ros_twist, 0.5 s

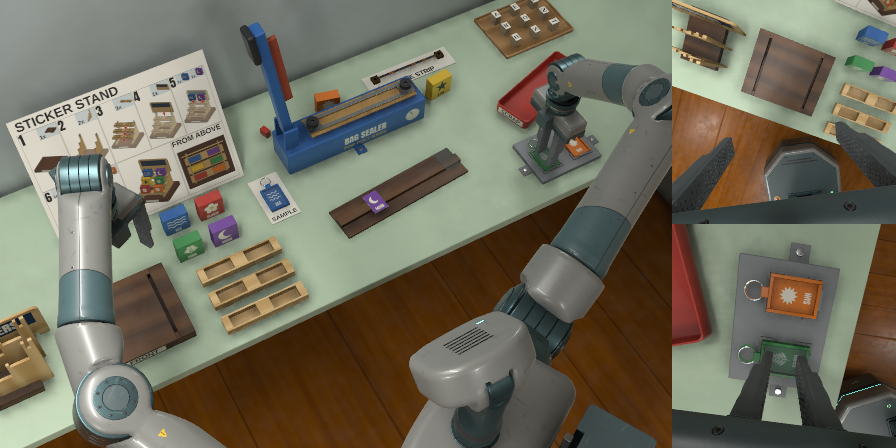R 267 -806 34, 0 -1 -100, -88 47 -1, 29. L 706 37 316, 0 0 -100, 0 -100 0, 128. Base. Camera -68 513 1692, 31 -46 -83, -83 -55 -1

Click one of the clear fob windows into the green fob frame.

right_twist: {linear: {x: 0.010, y: 0.004, z: 0.055}, angular: {x: 0.00, y: 0.00, z: 0.01}}
right_gripper: {position: 0.029}
left_twist: {linear: {x: 0.001, y: -0.003, z: -0.001}, angular: {x: 0.00, y: 0.00, z: 0.00}}
left_gripper: {position: 0.128}
cmd_vel: {linear: {x: 0.000, y: 0.000}, angular: {z: 0.000}}
